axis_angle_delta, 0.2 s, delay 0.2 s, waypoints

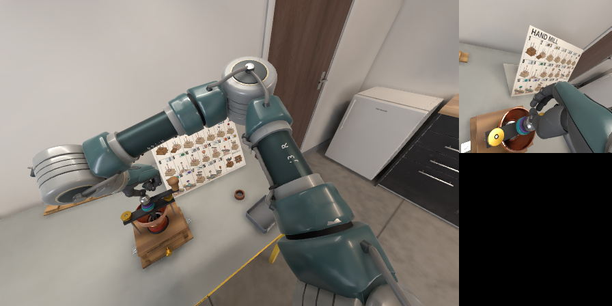R 494 -5 222, 2 0 -100, 73 -69 1, 6, tips 22 52 115, 24 72 125, 6 73 125, -10 40 66, -21 39 59. Base. Camera 131 -53 586, 65 -44 -62, -56 -83 0

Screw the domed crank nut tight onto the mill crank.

position: -0.9 0.5 -0.2; rotation: -0.03 0.49 0.87 1.8; gripper: 6.4; thumb: -1.4 -5.9 0.7; index: 0.0 0.0 0.0; middle: 0.0 0.0 0.0; ring: 0.0 0.0 0.0; little: 0.0 0.0 0.0
base: 0.0 0.0 0.0
